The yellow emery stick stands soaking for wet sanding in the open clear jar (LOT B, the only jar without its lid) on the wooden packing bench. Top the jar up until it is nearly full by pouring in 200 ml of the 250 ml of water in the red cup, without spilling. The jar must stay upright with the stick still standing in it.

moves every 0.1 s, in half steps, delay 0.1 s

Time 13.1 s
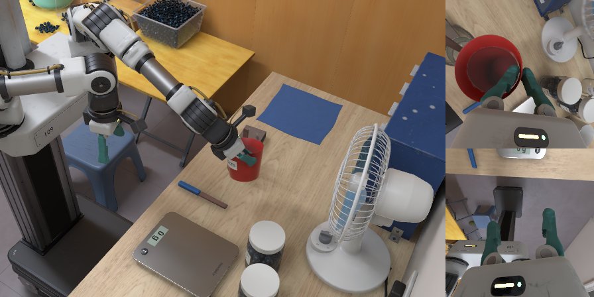C545 R450701441500600500478500402072e373653426 L531724458564576509528487405003e440662503

hold
hold
hold
hold
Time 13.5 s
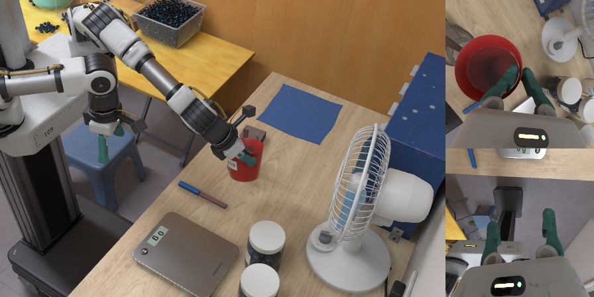C545 R450701441500600500478500402072e373653426 L531724458564576509528487405003e440662503

hold
hold
L498496506500502500500
L497492514492508497500
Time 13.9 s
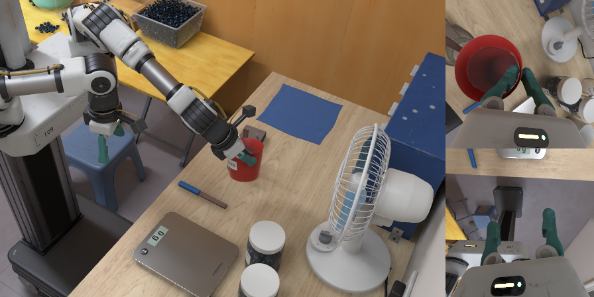C545 R450701441500600500478500402072e373653426 L531724458564576509528487405003e440662503

L497488522480514497500
L494486530472512496500
L494484532468506498500
L494484528466500498500
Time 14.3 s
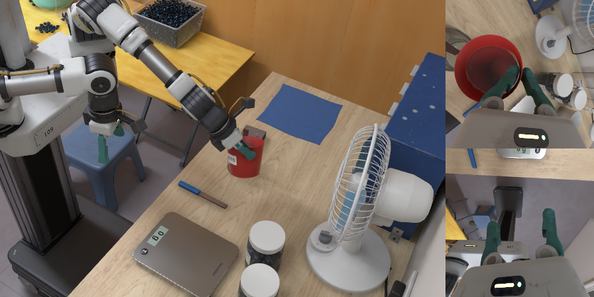C545 R450701441500600500478500402072e373653426 L531723462566574492520472406003e438654508

L497484520466498498500
L499486514470500498500
L499488512474500498500
L497490510478500499500
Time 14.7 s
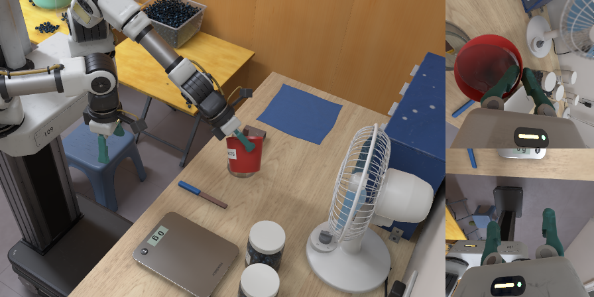C545 R450701441500600500478500402072e373653426 L531720466567570475519451415003e436647514

L497492510482500499500
L497490508484500497500
L497492510484500497500
L497492508484500499500
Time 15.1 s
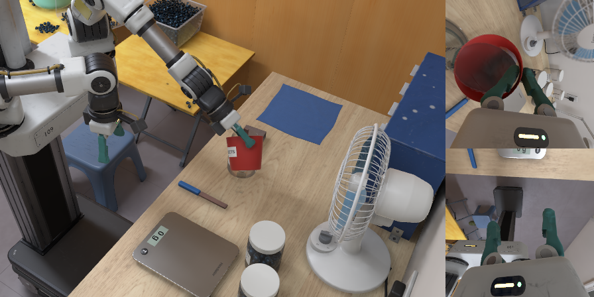C545 R450701441500600500478500402072e373653426 L530719467569564466518440422003e437644518

L497492508484500499500
L497492510484500499500
L497492510484500499500
L497494508484500499500
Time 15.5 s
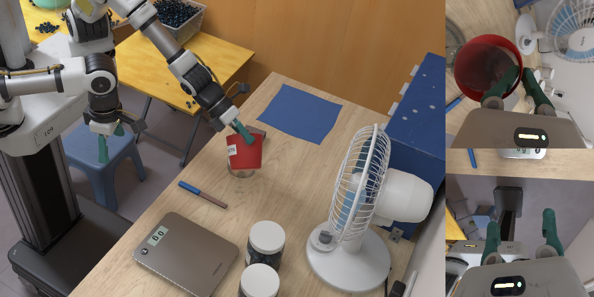C545 R450701441500600500478500402072e373653426 L530718468569559459518431430003e438642521

L497492508484500499500
L497492510484500499500
L497492510484500499500
L499492510484500497500
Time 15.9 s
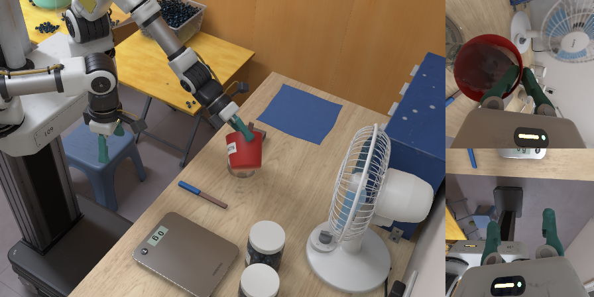C545 R450701441500600500478500402072e373653426 L530717470570554453517423438002e441640525

L497492510484500497500
L497494510484500499500
L497494512484500499500
L499492512484500499500
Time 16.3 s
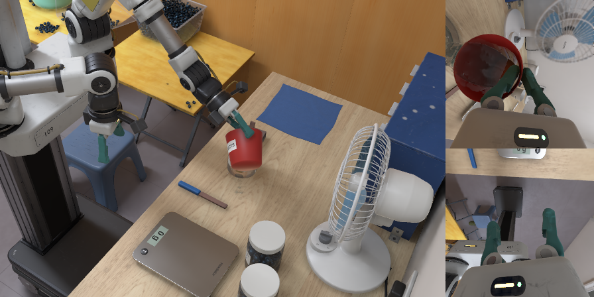C545 R450701441500600500478500402072e373653426 L530716471571547447516417447002e442639528

L497492512482500499500
L497494512482500499500
L497494512484500497500
L497494512486500497500
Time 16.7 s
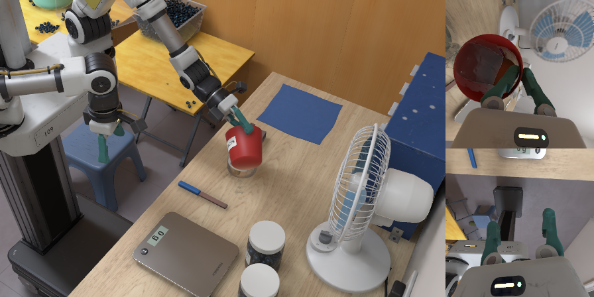C545 R450701442500600500478500402072e373653426 L530715473571540442515411458002e444639531

hold
L500500496510500501500
L501506484528500504500
L500510476538500505500
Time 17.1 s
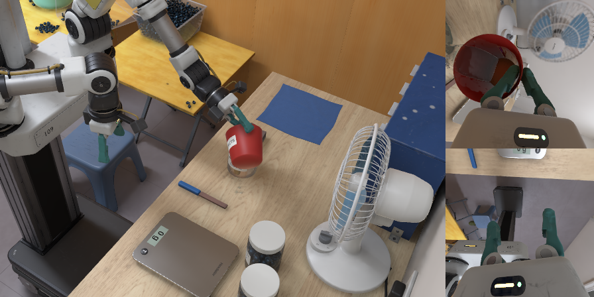C545 R451701442500600500478500402072e373653426 L530715473571540442515411457002e445639531

L500512476540500505500
L499514478542500503500
L499514482540500503500
L499512482540500503500
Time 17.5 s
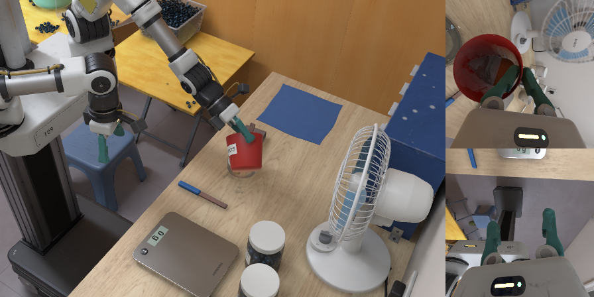C545 R451701441500600500478500402072e373653426 L530718468569557456517427433002e441641525

L499512486540500503500
L499512486540500503500
L501512488540498503500
L501512480542498503500
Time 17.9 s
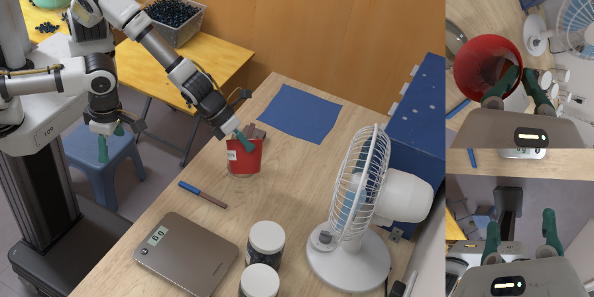C545 R450701441500600500478500402072e373653426 L531721465568569474519450416002e436646514

L502512472540500503500e511548463
L506510464538504503500e524552470
L514508465534510502500e532554476
L520508471528520502500
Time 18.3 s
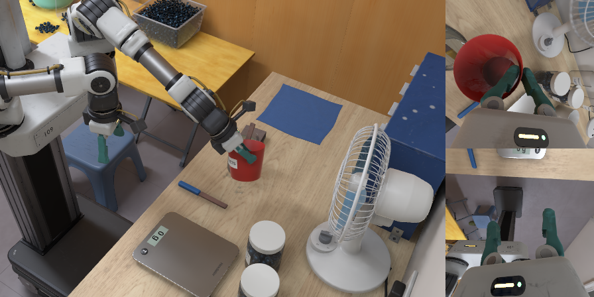C545 R450701441501600500478500402072e373653426 L532724458566575494518476405002e438656506

L527510482524528500500
L533512492522534498500
L536516498520536497500
L536518502518536497500
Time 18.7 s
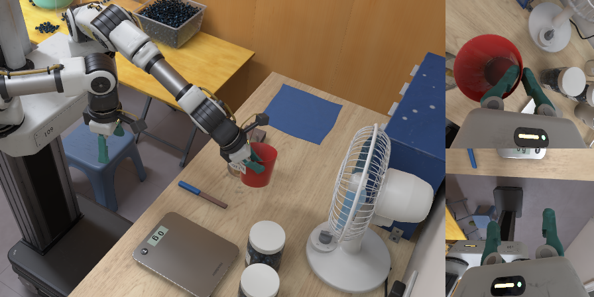C545 R450701441501600500478500402072e373653426 L538727454565576495499494400002e445664505

L538520505518536495500
L542522507516536495500
L545526511514538495500
L551534514508540495500
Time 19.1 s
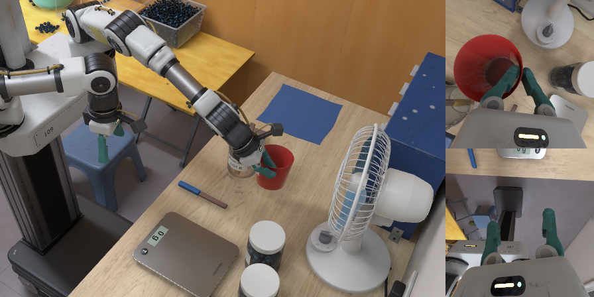C545 R450701441501600500478500402072e373653426 L546731454565575488474507404002e453668507

L553542516504538496500
L549550515500530498500
L537556513498522500500
L522548507
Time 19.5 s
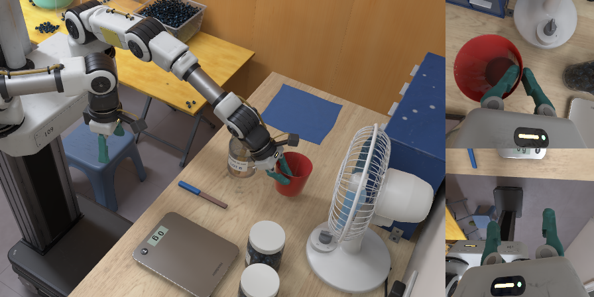C545 R451701442501600500478500402072e373653426 L557741457562575476452511413002e463676513

L508534503
L498516500
L496504502
hold
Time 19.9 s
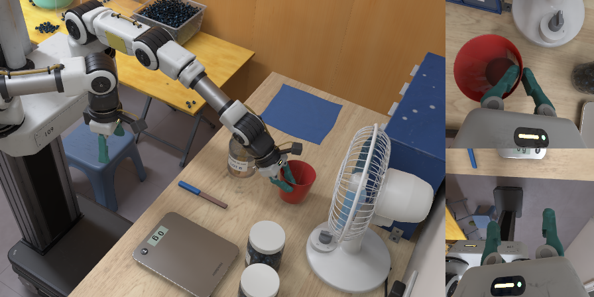C545 R450701441500600500478500402072e372653426 L559748457561575473449511415002e467684515

L498498504
hold
L498502504502500498500
L498508504506500494500
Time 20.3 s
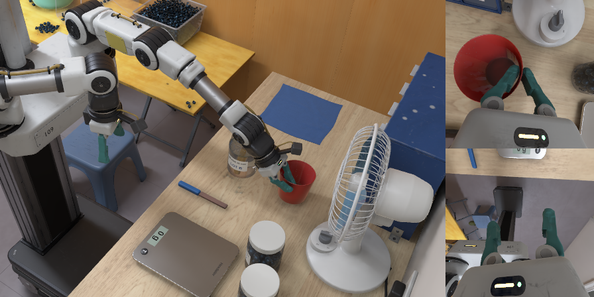C545 R451701442500600500478500402072e373653426 L559748457561575473449511415002e467684515

L498514504509500493500
L498518502511498493500
L500516504509498493500
L498512504
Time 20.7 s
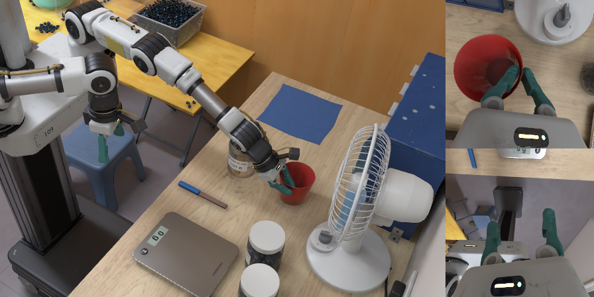C545 R450701441500600500478500402072e373653426 L559751457564573478450518415002e466687513

hold
L496500504
L498498502500500500520
L498498502
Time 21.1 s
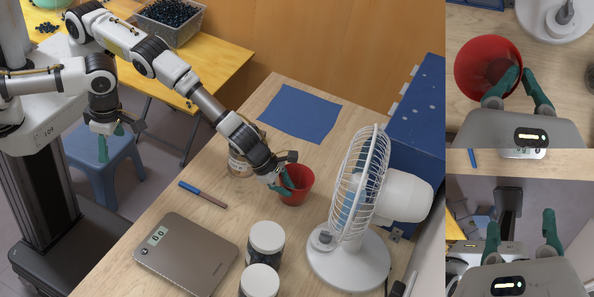C545 R450701442500600500478500402072e373653426 L559752457565573479451520415002e465688512

hold
hold
hold
hold
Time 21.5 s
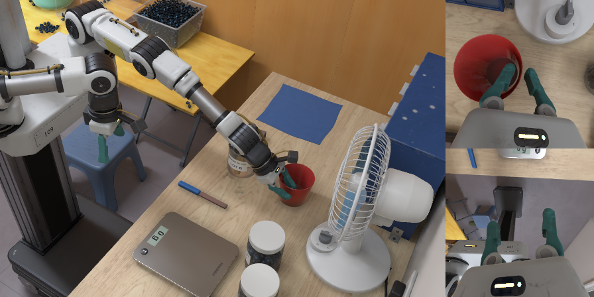C545 R450701441500600500478500402072e373653426 L559753457565573479451520415025e465689512

hold
hold
L498492504
L496480502
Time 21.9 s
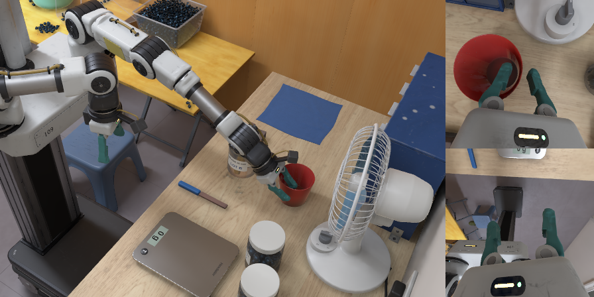C545 R450701441500600500478500402072e373653426 L559752457565573479451520415026e465689512

L492460501
L486436501
L480418505500500500540
L471410508500500500540
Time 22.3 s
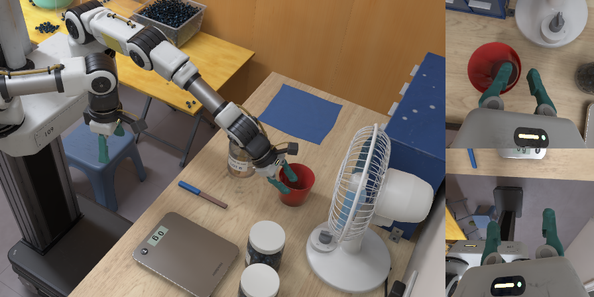C545 R451701441500600500478500402072e373653426 L558743457566573479451520415026e464682512

L463408516500500502540
L455410519500500502540
L452420523500500500540
L452430523500500500525
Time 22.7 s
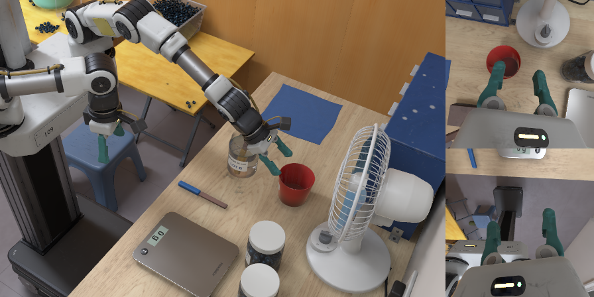C545 R450701441500600500478500402072e373653426 L550725460565573478450519415060e457663514

L460446521
L471464516
L483480511
L494492506
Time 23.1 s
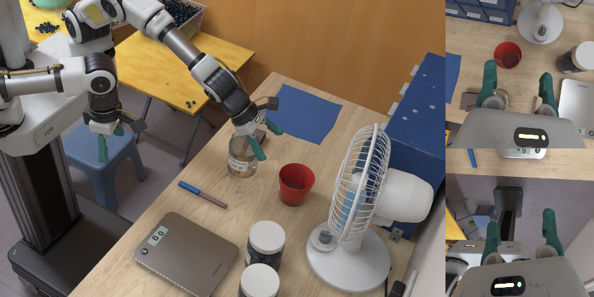C545 R450701442500600500478500402072e373653426 L543716463565573478450519415072e449651518

L498496504
hold
hold
hold
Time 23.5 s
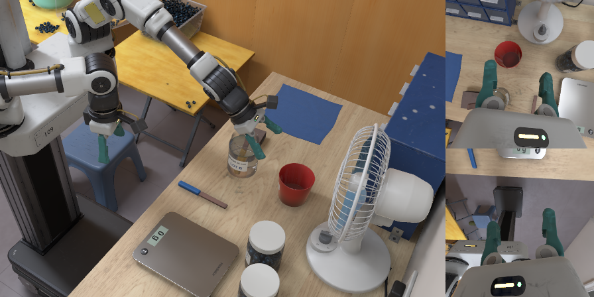C545 R451701441500600500478500402072e373653426 L542715463565573479450519415072e449650518

hold
L500498502
L500498500
hold
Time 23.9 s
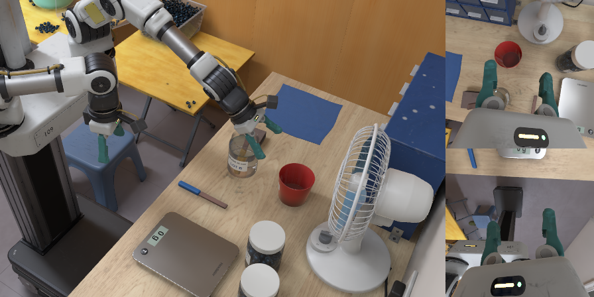C545 R450701441500600500478500402072e373653426 L542715463565573479450519415072e449650518

hold
hold
hold
hold
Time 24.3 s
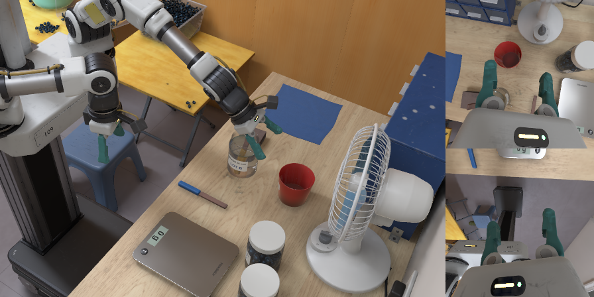C545 R450701441500600500478500402072e373653426 L542715463565573479450519415072e449650518

hold
hold
hold
hold
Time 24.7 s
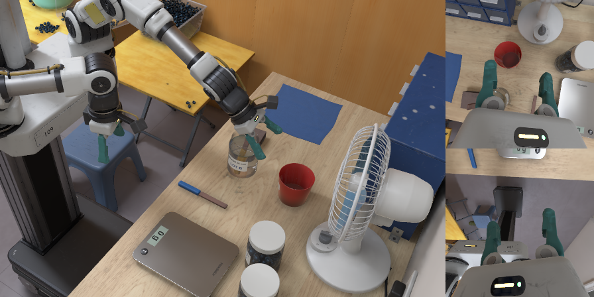C545 R450701441500600500478500402072e373653426 L542715463565573479450519415072e449650518

hold
hold
hold
hold
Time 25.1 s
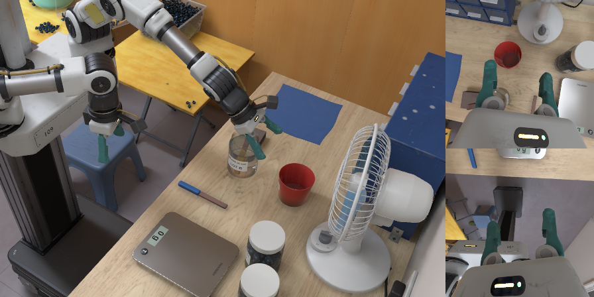C545 R450701441500600500478500402072e373653426 L542715463565573479450519415072e449650518

hold
hold
hold
hold
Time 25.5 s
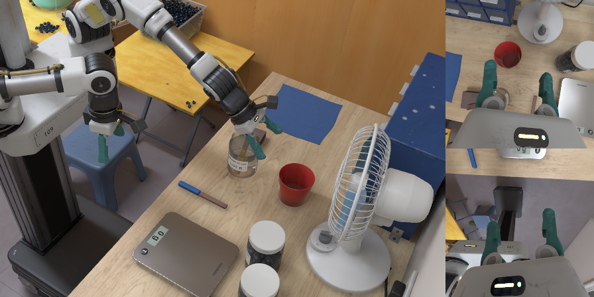C545 R450701441500600500478500402072e373653426 L542715463565573479450519415072e449650518

done
